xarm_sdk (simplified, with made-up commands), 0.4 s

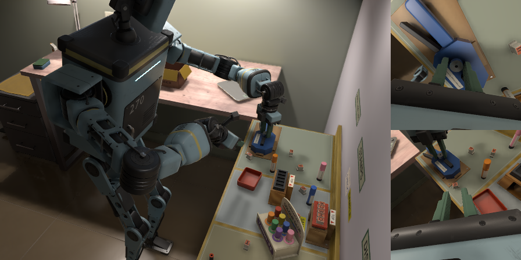R 461 50 1003, 35 68 -64, 88 -47 -1, 23. L 521 272 912, 0 0 -100, 74 -67 0, 31. Base. Camera 707 -897 1770, -33 73 -59, 91 41 0
right.set_servo_cartesian([460.5, 50.0, 1003.3, -178.7, -50.2, 61.1])
right.set_gripper_position(176)
left.set_servo_cartesian([521.2, 271.6, 912.2, 180.0, -0.2, 47.7])
left.set_gripper_position(237)
base.move(0.0, 0.0, 0.0)

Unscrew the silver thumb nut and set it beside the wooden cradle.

left.set_servo_cartesian([521.3, 272.1, 912.3, 180.0, -0.3, -3.8])
base.move(-0.1, -0.2, 0.0)
